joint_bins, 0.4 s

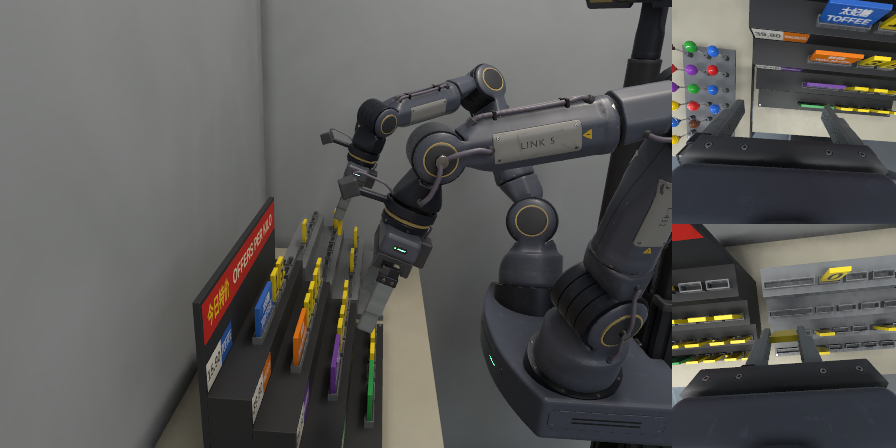R joints 17 22 47 96 -47 66 43, 499 -151 247, 34 0 -94, -1 -100 0, 35. L joints 19 -3 12 102 -18 59 -5, 424 332 274, 34 0 -94, 0 -100 0, 107. Torso joints 473. Base. Camera 421 1008 620, 7 -94 -33, -100 -8 2

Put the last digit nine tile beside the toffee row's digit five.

67 168 119 79 108 162 158 63 128 128 128 128 128 128 128 248 128 128 128 128
